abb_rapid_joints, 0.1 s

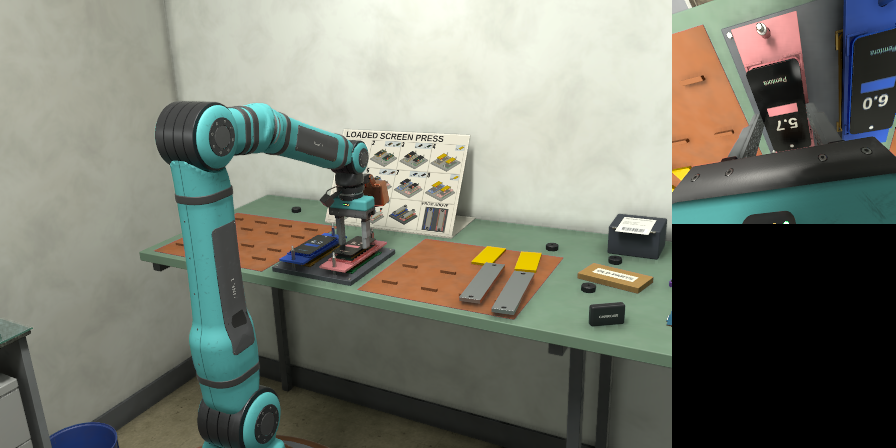R joints 18 -6 118 0 68 1, 547 -158 66, 0 0 -100, 33 94 0, 60. Base. Camera -1101 -532 683, 92 23 -32, 22 -97 -7
MoveAbsJ [18.0,-6.0,118.0,-0.2,67.9,1.3], vmax, fine, tool0;
g_MoveTo 60.2;
Set_base [0.0,0.0,0.0];

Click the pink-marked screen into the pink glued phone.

MoveAbsJ [17.9,-5.7,118.7,-0.2,66.9,1.4], vmax, fine, tool0;
g_MoveTo 56.4;
Set_base [-0.1,0.0,0.0];
